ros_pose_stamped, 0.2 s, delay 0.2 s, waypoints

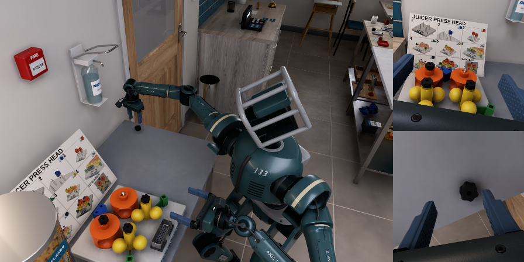R 219 -757 99, -3 0 -100, 35 -94 -1, 59. L 400 -3 301, 48 -87 -7, -87 -48 -7, 110. Base. Camera 741 500 1078, -47 -63 -62, -82 57 4
right_pose: {position: {x: 0.2189, y: -0.7567, z: 0.0994}, orientation: {x: -0.984, y: -0.178, z: 0.015, w: 0.005}}
right_gripper: {position: 0.0589}
left_pose: {position: {x: 0.3998, y: -0.0030, z: 0.3015}, orientation: {x: 0.616, y: -0.394, z: 0.600, w: 0.324}}
left_gripper: {position: 0.1100}
base: {forward: 0.0000, left: 0.0000, turn_left: 0.000}

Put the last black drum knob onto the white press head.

right_pose: {position: {x: 0.2037, y: -0.7788, z: 0.0875}, orientation: {x: -0.973, y: -0.230, z: 0.015, w: 0.004}}
left_pose: {position: {x: 0.3999, y: -0.0029, z: 0.3014}, orientation: {x: 0.616, y: -0.394, z: 0.600, w: 0.324}}
base: {forward: 0.0000, left: -0.0007, turn_left: 0.001}
